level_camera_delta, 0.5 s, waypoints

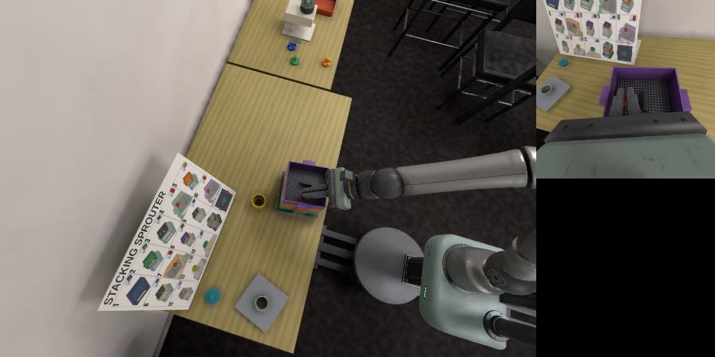R 147 718 173, -81 59 2, 2 0 100, 5. Base. Camera 906, 4 96 29, 100 -4 0

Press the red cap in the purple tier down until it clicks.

R501518499500500500502 B500500500
